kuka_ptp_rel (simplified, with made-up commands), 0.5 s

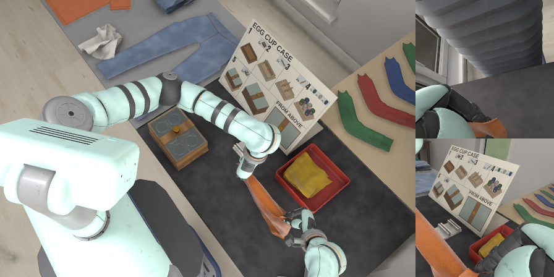R joints 21 54 -35 108 92 -55 34, 401 -162 224, -27 50 -82, 91 42 -5, 0, tips 9 35 105, 17 40 105, 3 44 108. L joints 60 22 -63 87 112 -116 -32, 394 33 225, 31 33 -89, 74 51 44, 0, tips 10 -38 102, 18 -43 105, 3 -47 105. Torso joints 390. Base. Camera 87 -229 1228, 24 36 -90, 82 -57 0

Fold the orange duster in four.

R: PTP_REL {A1 -1.06, A2 4.75, A3 1.42, A4 8.61, A5 -1.12, A6 -0.64, A7 7.34}
R: GRIP(0.3)
L: PTP_REL {A1 2.96, A2 3.56, A3 -1.31, A4 8.72, A5 5.22, A6 -0.78, A7 7.34}
